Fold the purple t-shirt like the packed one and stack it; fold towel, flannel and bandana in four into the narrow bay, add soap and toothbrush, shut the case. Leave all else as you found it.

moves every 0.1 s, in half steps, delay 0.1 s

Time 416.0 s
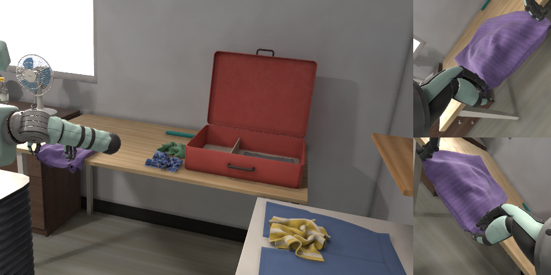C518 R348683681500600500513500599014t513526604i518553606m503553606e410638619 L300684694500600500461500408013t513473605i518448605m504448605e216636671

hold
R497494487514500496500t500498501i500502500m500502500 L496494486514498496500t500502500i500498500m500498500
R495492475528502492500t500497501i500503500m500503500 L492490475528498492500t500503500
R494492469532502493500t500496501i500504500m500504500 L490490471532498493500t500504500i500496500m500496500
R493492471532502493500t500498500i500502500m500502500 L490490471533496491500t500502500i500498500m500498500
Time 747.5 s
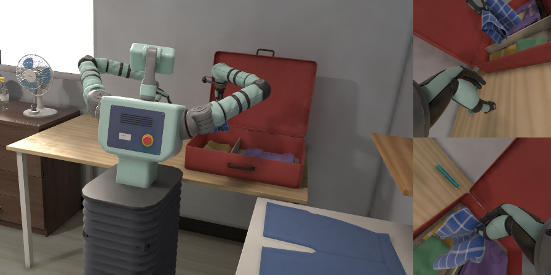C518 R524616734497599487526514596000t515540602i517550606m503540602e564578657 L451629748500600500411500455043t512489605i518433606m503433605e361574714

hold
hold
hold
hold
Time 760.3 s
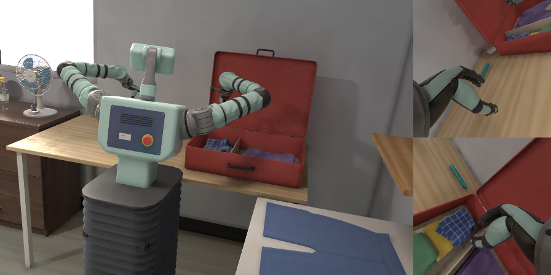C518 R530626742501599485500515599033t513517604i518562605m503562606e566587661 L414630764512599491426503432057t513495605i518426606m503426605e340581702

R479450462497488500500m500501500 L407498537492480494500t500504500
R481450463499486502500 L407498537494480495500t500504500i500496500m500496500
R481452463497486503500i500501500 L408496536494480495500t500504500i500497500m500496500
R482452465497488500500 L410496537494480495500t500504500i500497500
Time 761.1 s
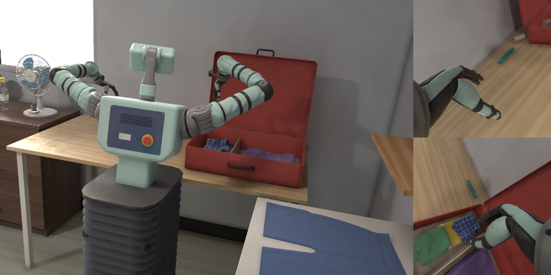C518 R521605726504599483481517597035t513516604i518563605m503563606e566578653 L373630782527595485450501413074t512504605i518417606m503418605e333587697

R498490490 L486496504
hold
hold
R501498498
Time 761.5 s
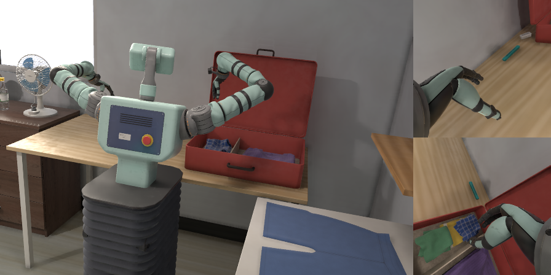C518 R520603725504598483479518596035t513516604i518563605m503563606e566577653 L369630783528595485453500412075t512504605i518417606m503417605e333587698

hold
hold
L503494497
hold
hold
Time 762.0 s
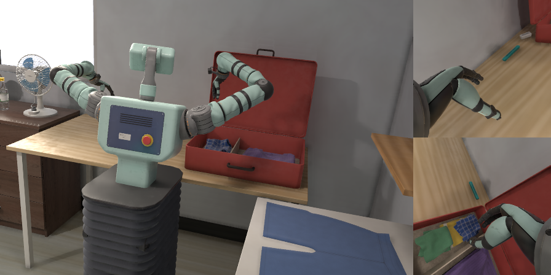C518 R520603725504598482479518596035t513516604i518563605m503563606e566577653 L369630783528595485453500412075t512504605i518417606m503417605e333587697

hold
B500500499
B502499492
B506498480
B510497466
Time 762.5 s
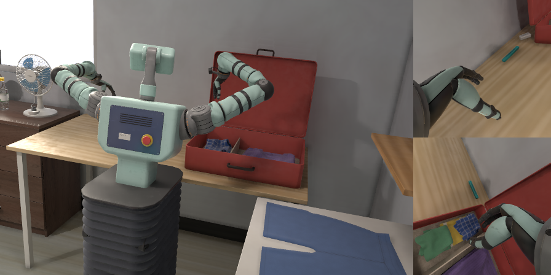C518 R522603723504598482481518597035t513516604i518563605m503563606e567577652 L372630785528595485451500413075t512504605i518417606m503417605e334586699

B514495453
B517494443
L504496498 B520493435
B521493431
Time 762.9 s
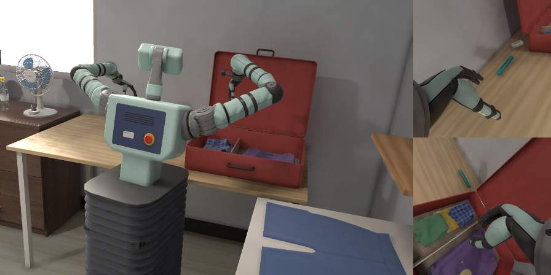C518 R542604716501598482496518598035t513516604i518563605m503563606e574577639 L403630800525595481438500421075t512504605i518417606m503417605e350587718

B521493429
B521492429
B519493434
B517494442
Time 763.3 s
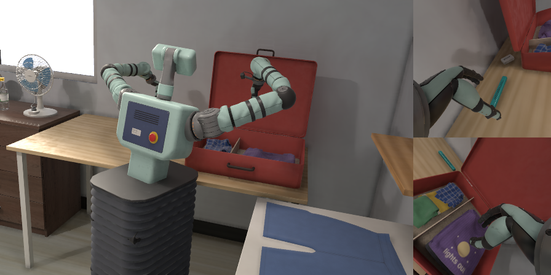C518 R567603700497598482517518597035t513516604i518563605m503563606e582577618 L450630811520595476423500436075t512504605i518417606m503417605e380587743

B514495452
B511496464
B507498478
B503499491
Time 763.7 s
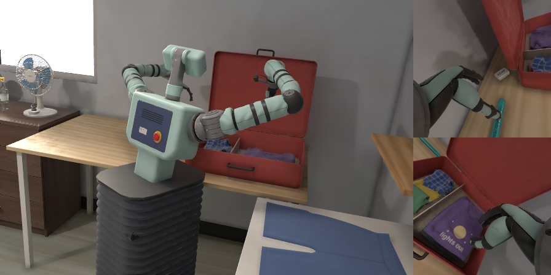C518 R581603687494598483530518594035t513515604i518563605m503563606e584577602 L479630813516595474415500447075t512504605i518417606m503417605e404586756

hold
hold
hold
hold
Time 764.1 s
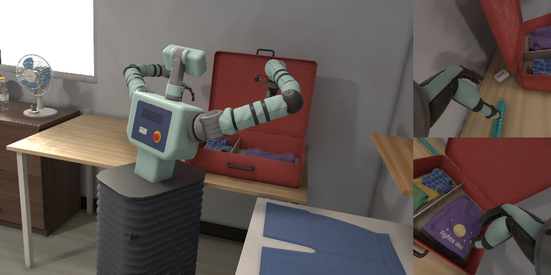C518 R581603686494598483531518593035t513515604i518563605m503563606e585577601 L480630813517595474415500448075t512504605i518417606m503417605e406586757

hold
hold
hold
hold
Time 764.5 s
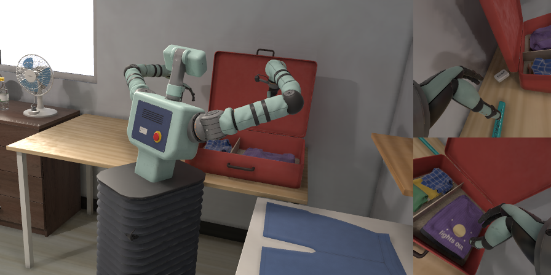C518 R582603686494598483531518593035t513515604i518563605m503563606e585577601 L481630813516595473415500448075t512504605i518417606m503417605e407587757

R500504497 L500502497e506514508
R503518500e508526509 L501518498e502538510
R504534501499500502500e515548513 L503536500499500502500e500560513
R503546503e517554511 L502548501e500566513
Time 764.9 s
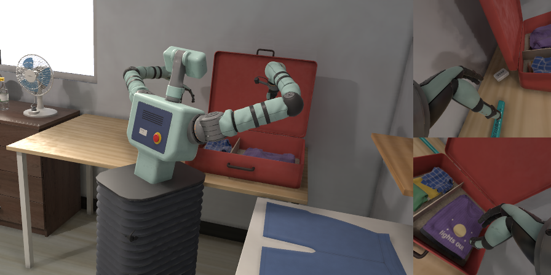C518 R582607686494598483531518593035t513515604i518563605m503563606e585579601 L481633813516595473415500448075t512504605i518417606m503417605e406590758

R502550501e515554507 L500550500e498564512
R500548497e516558508 L501546496e500566510
R499540494e515558510 L500538497500500500500e500562510
R498538496e517556511 L500536497e501558508
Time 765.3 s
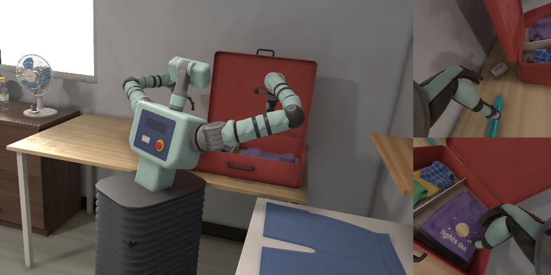C518 R582619687494598482531519593035t513515604i518563605m503563606e589592603 L481645814515595473415499448075t512504605i518417606m503417605e405604760

R500532497499500502500e514548511 L498532496e502550507
R498532496e514548511 L498532496e502550507
R498534496500500500500e515554510 L498532496e502552507
R498532496e515552510 L497528497e501550506
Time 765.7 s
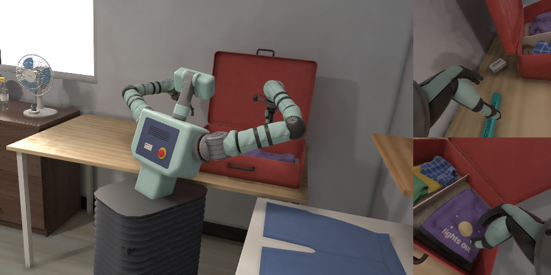C518 R582627687493598482531519593035t513515604i518563605m503563606e592603604 L481654814515595473415499448075t512504605i518417606m503417605e404616761

R497522495501500498500e512544510 L498518496501500498500e500542503
R495504493e508532509 L497504495e502530501
R494494492 L495494493e503516503
Le503504503
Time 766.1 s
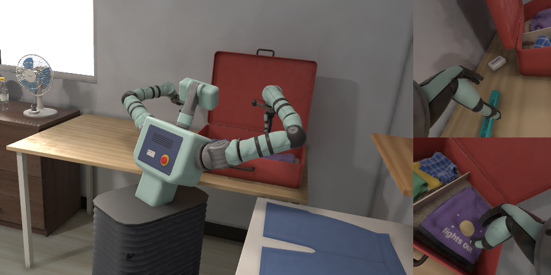C518 R582631686494598483531518593035t513515604i518563605m503563606e594612606 L481658813516595474415500448075t512504605i518417606m503417605e403624761

L498496496
hold
hold
L529512506491500492500
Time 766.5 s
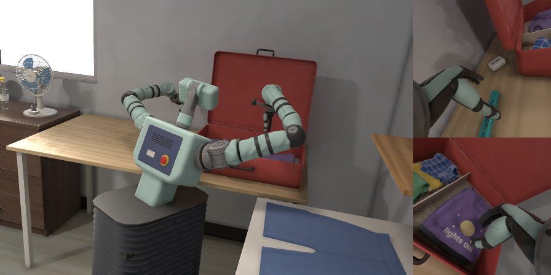C518 R581631686494598483531518593035t513515604i518563605m503563606e594612605 L481657813516595474415500448075t512504605i518417606m503417605e403623760

L555522512480500486500t500501500i499499500m501499500
L564528517476500485500
L565528515476498485500m500499500
L564526514476498485500
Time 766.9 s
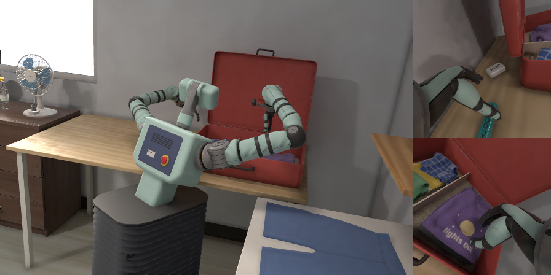C518 R582631686494598482531518593035t513515604i518563605m503563606e594612606 L492662816525588460415500448076t512505605i517416606m504417605e411632767

L564526514479498485500m500499500e574564530
L565526512479498485500e580570525
L562528513479498485500e584562518
L556524505488498490500e569544511
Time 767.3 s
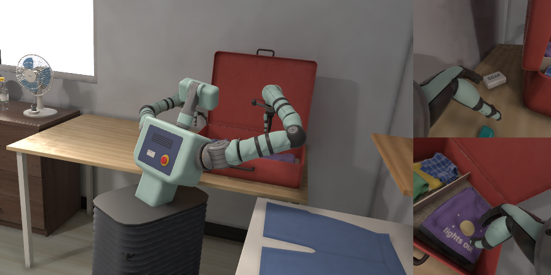C518 R581631686494598483531518593035t513515604i518563605m503563606e594612605 L507668819534576445415500447077t512505605i517416606m504416605e426644773

L548516496e550524505
L540512492
L540512492
L542512493500500500500
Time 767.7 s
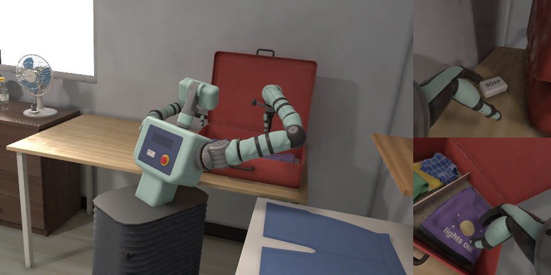C518 R581631686494598483531518593035t513515604i518563605m503563606e594612605 L518672819537573442415500447077t512505605i517416606m504416605e437651774

L543514492
L543514492
L540512492
L540510492
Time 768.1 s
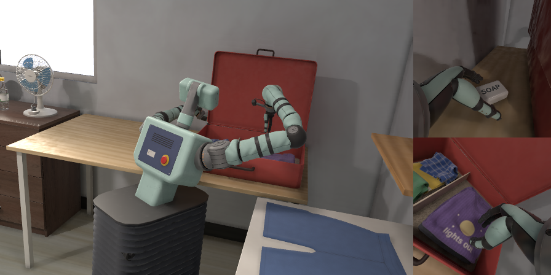C518 R582631686494598482531519593035t513515604i518563605m503563606e594612605 L528676818536573442415500447077t512505605i517416606m504416605e446652774

L539512493
L524506494
hold
hold
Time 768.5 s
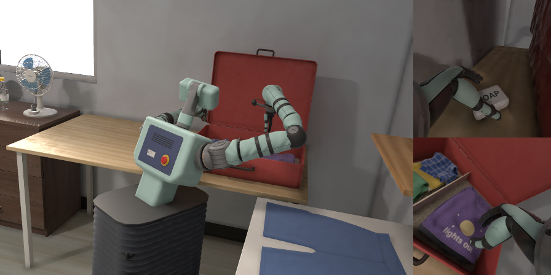C518 R582631686494598482531518593035t513515604i518563605m503563606e594612605 L534678818536573442415500447077t512505605i517416606m504416605e453653774

L497496497
hold
L500498497
L498502496t500496501i500502501m500501500
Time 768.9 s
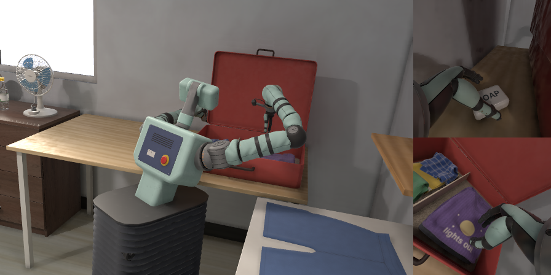C518 R582631686494598483531518593035t513515604i518563605m503563606e594612605 L534678818537573442415500447077t512505605i517416606m504416605e453653774

L499506494t500501500i500499500m500499500
L499506494t500497501i500502501m500501500
L499508494t500503499i500498499m500500499
L501508496t500501500m500500499
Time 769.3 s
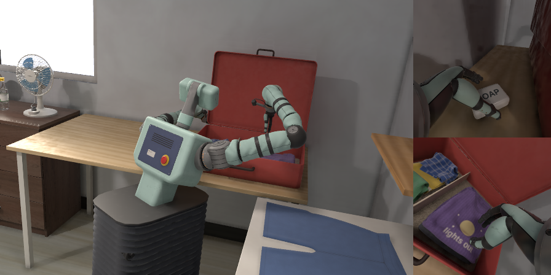C518 R582631686494598482531518593035t513515604i518563605m503563606e594612605 L535680817537573442415500447075t512504605i517417606m504416605e453654774

L501508496t500493501i500502500m500503500
L499506494t500501500i500501500m500500501
L499506494t500501499
L498508496m500499500
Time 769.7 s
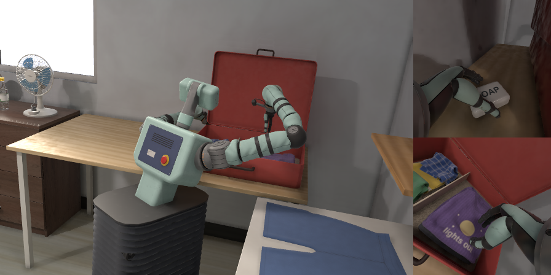C518 R582631686494598482531518593035t513515604i518563605m503563606e594612605 L535683817537573442415500447073t512502606i517417606m504417605e453656773

L498508496
L499508494
L499508494
L499506494
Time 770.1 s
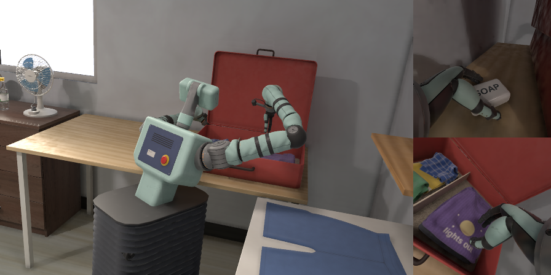C518 R582631686494598482531518593035t513515604i518563605m503563606e594612605 L535685817537573442415500447076t512505604i517417606m504417605e453657773

hold
hold
Lt500498500
L500496497502498501500t500497501m500501500
Lt500491501i500504501m500503500
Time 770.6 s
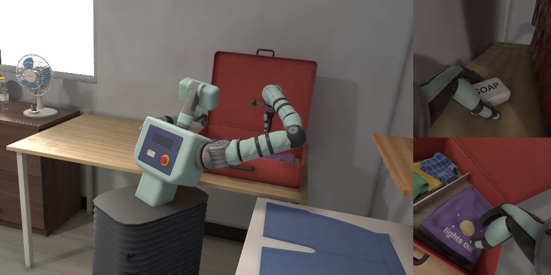C518 R582631686494598482531518593035t513515604i518563605m503563606e594612605 L535686817537573442415500447075t512505604i517417606m504416605e453658773

L497496497500500500500t500498500i500502500
Lt500495500i500503500
L498496496t500488500i500507500m500504500
Lt500501500i500498500m500501500
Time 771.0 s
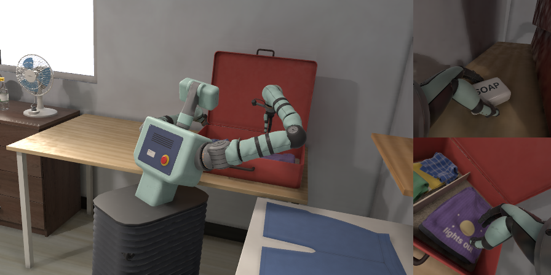C518 R582631686494598482531518593035t513515604i518563605m503563606e594612605 L535686817537573443416500446067t513499605i517420606m504419605e453657773

Lt500502500i500499500
Lt500504499m500501500
Lt500500499i500502499m500504500
hold
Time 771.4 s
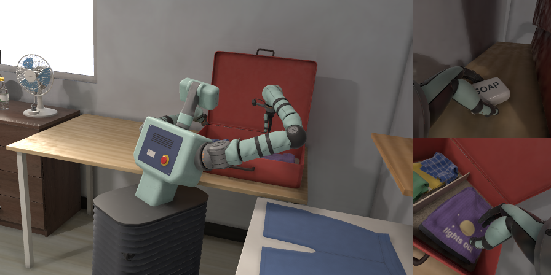C518 R582631686494598482531518593035t513515604i518563605m503563606e594612605 L535686817537573443416500446064t513497605i517421606m504421605e453657773

Lt500499500i500503500m500503500
Lt500497500i500501500m500501500
Lt500491500i500504500m500503500
Lt500497500i500504500m500503500
Li500504500m500503500
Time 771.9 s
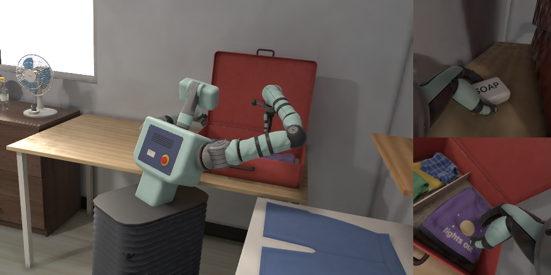C518 R582631686494598482531518593035t513515604i518563605m503563606e594612605 L535686817537573443416500446054t513492604i517425605m504426605e453657773

Lt500501500i501500500m499500500
Li501504500
Lt500495500i500502500m500502500
Lt501487499i500508500m500505499
Lt501479497i499512499m501507499
Lt501479497i500513499m500507499
Lt501478497i500515499m500509499
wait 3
L498482496
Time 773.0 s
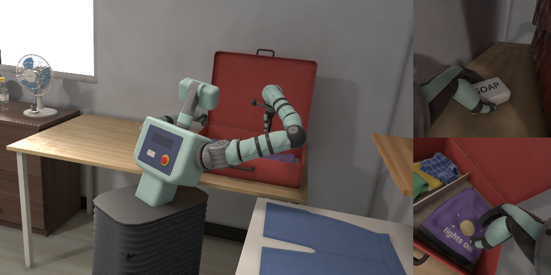C518 R582631686494598482531518593035t513515604i518563605m503563606e594612605 L535686817537573443416500446050t513491604i518429605m503428605e453657773

L495470496
L494464498
L488464498
L466470500
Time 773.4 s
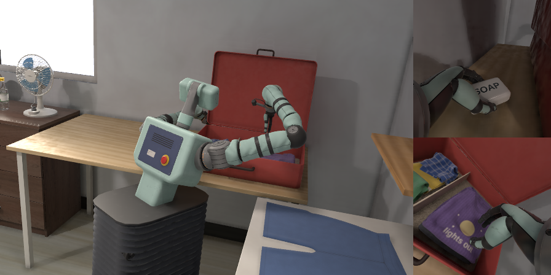C518 R582631686494598482531518593035t513515604i518563605m503563606e594612605 L535681817537573443416500446050t512491604i518429606m503428605e452655774

L439474504
L425476506
L424476507
L425476506
